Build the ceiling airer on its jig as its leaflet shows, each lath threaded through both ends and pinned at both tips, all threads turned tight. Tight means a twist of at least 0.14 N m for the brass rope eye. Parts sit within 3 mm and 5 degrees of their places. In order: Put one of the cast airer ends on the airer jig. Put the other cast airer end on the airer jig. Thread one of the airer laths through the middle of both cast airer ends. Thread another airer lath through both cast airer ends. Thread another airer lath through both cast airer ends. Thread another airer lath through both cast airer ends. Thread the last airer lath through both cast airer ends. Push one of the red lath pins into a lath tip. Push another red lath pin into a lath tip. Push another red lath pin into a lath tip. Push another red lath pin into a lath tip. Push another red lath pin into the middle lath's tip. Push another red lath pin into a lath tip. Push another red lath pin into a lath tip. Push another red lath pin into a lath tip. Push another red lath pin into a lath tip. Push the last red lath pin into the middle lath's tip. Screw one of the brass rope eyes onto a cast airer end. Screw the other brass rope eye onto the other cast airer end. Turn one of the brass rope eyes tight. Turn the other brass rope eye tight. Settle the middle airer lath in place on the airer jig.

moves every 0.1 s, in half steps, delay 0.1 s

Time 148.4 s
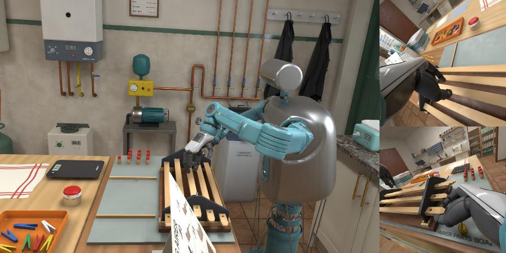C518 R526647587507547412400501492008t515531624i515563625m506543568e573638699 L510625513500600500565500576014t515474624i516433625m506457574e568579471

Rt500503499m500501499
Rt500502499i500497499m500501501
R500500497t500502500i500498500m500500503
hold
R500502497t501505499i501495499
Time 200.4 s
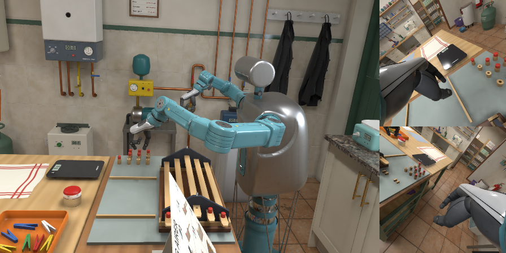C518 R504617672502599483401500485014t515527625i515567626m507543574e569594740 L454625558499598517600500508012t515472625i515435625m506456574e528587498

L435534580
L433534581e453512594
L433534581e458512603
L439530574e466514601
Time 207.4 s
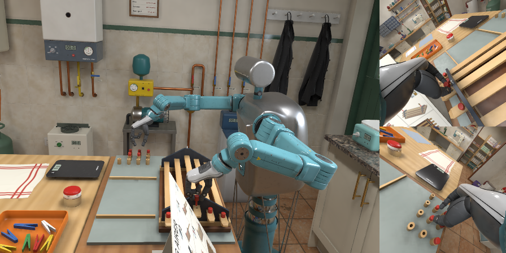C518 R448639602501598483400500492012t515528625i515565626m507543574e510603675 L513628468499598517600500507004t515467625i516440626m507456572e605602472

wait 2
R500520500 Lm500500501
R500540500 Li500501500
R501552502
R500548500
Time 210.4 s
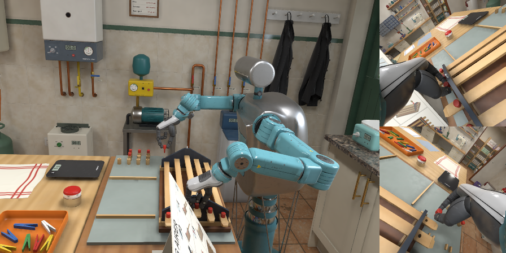C518 R481630578501598482400500492003t516533624i516558625m507544565e510599661 L514635468499599517600500507004t515467625i516440626m507456573e607603473

R508530491t500505499i500494499e500510497
R502522496t500507498i501493498
R500510500i501493498m500500499
Rt500505499i501495499
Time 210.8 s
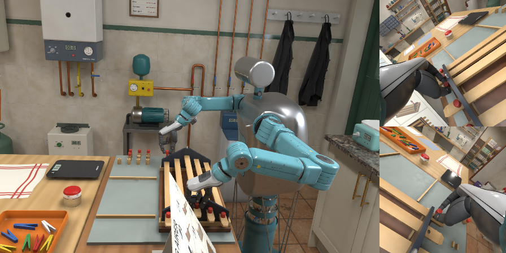C518 R483635576501598483400500492004t516533624i516558625m507545565e510601659 L514635468499599517600500507004t515467625i516440626m507456573e607603473

Rt500503499i500497499m500499501
Rt500502499i500498499m500499503
Rt500502500m500499504
Rt500502500i500499500m499500503
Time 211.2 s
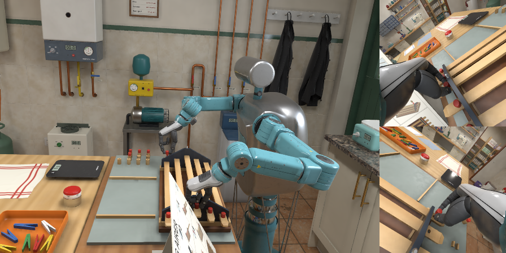C518 R483636576501598483400500492004t515533624i516559625m507544566e510601659 L514635468499599517600500507004t515467625i516440626m507456573e607603473

Rt500503499i500497499m499500503
Rm500500501
Rt500502499i500497499
Lt500499500i500501500
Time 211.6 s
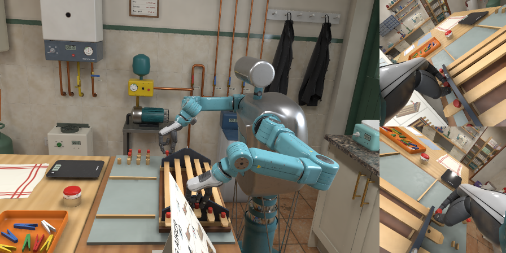C518 R483636576501598483400500492004t515533624i516559625m506543569e510601659 L514635468499599517600500507004t515467625i516440626m507456573e607603473

Rt501506499i501494499 Lt500501500i500501500
Rt501508498i501493498m500501498 Li500499500
Rm500500497 Lt500502500i500498500
Rt501505499i501495499 Lt500502500i500497500
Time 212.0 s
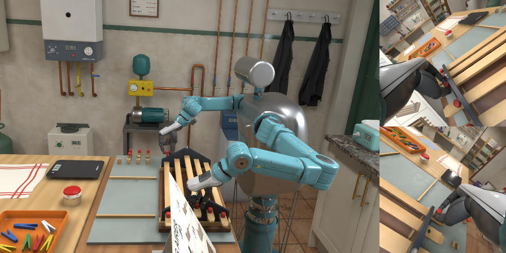C518 R483636576501598483400500492003t516533624i516558625m507544568e510601659 L514635468499599517600500507005t515468625i516440626m507456573e607603473

Rt500503499i500497499m500500499 Lt500503500i499496500
Lt500504500i499495500
Rt500502500i500498499m500500502 Lm500500501
Rt500502500m500500503 Li500498500
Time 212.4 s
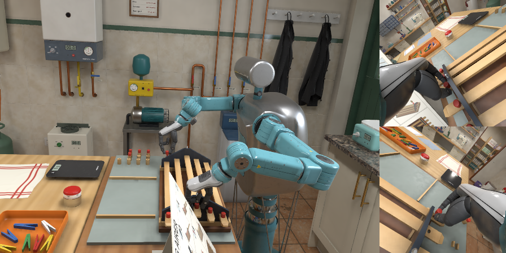C518 R483636576501598483400500492004t516533624i516559625m507544566e510601659 L514635468499599517600500507011t515471625i515435626m507456573e607603473

Rt500501500i500499500
Rm499500503
hold
R498506501m500500502 L500490500
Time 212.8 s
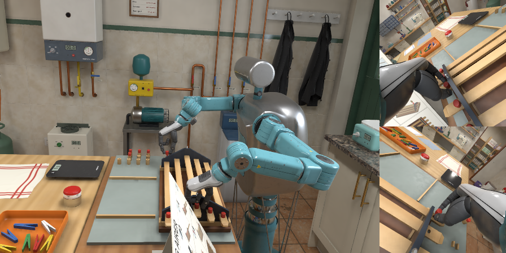C518 R483636576501598483400500492005t515532624i516559626m506544570e510601659 L514635468499599517600500507012t515472625i515434626m507456574e607603473

R497516502 L500472500
R497524502m500500501 L500444500
R498528501m500500501 L500418500e474494492
R501526502t500501500 L498402501e464492492
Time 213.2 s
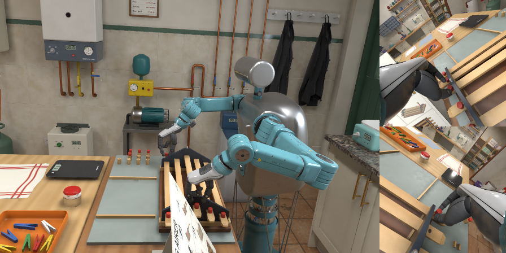C518 R483639576501598483400500492005t515532624i516559626m506544572e510603659 L514627468499599517600500507012t515472625i515434626m507456574e606602473

R500522500m500500501 L498396504
R500514500 L498396517
L496400531
Ri500499500 L493418550
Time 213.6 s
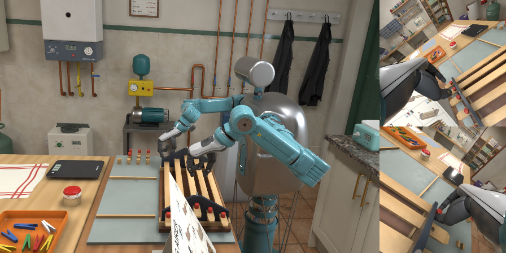C518 R483643576501598483400500492005t515532625i516559626m506544573e510605660 L513605470499598517600500508012t515472625i515434626m507456574e598599471

L491442574
L489472591
L488502600
L486526601
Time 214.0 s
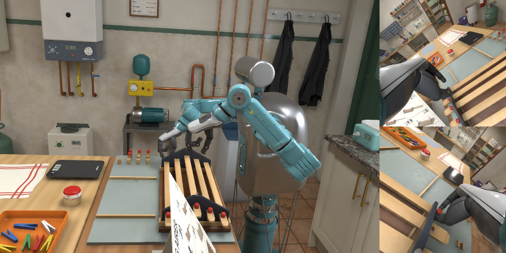C518 R483643576501598483400500492005t515532625i516559626m506544573e510605660 L511595486499599517600500508012t515472625i515434626m507456574e590595470

L487538598
L487544595
L487546595
L487548595
